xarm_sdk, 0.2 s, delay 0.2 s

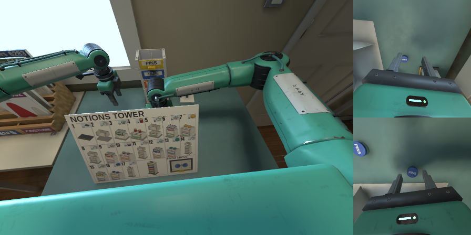R 497 27 49, 1 0 -100, 16 -99 0, 56. L 598 232 129, -2 0 -100, 99 -10 -2, 55. Base. Head -6 54. Camera 128 -7 586, 58 -6 -81, -11 -99 0
right.set_servo_cartesian([496.5, 26.8, 49.5, 179.9, -0.6, 9.3])
right.set_gripper_position(429)
left.set_servo_cartesian([597.7, 232.4, 129.0, -179.0, -0.1, 84.2])
left.set_gripper_position(424)
base.move(0.0, 0.0, 0.0)
head.move(-6.0, 54.1)

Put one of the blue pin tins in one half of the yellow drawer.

right.set_servo_cartesian([494.8, 25.9, 39.3, 179.9, -0.6, 9.3])
left.set_servo_cartesian([597.5, 232.5, 129.0, -179.0, -0.1, 84.2])
